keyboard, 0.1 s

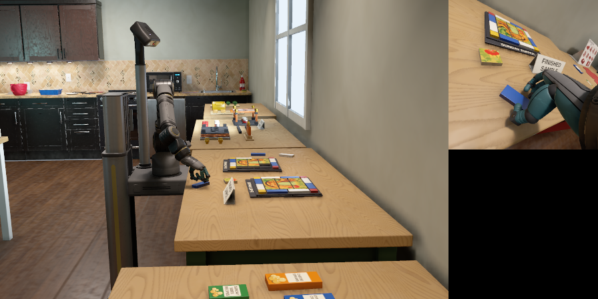R -97 460 1721, 16 97 18, 76 0 -65, 19, tips 14 17 91, 14 61 91, 5 37 62. Base. Camera 476, 0 19 98, 100 1 0

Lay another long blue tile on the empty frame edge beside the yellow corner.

> f3 x1
